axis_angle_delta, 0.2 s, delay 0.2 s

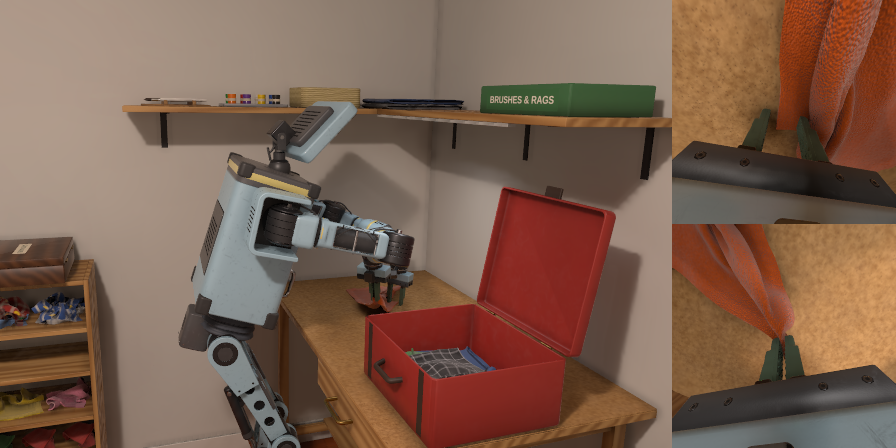R 424 50 88, 12 11 -99, 70 -71 1, 6. L 558 192 14, -5 5 -100, -68 73 7, 38. Base. Camera -254 -1802 767, 27 94 -21, 96 -27 2

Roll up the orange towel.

right position: 0.0 0.0 0.0; gripper: 0.6
left position: -0.3 0.4 -0.4; rotation: 0.73 0.68 -0.04 1.3; gripper: 3.2
base: 0.0 0.0 0.0
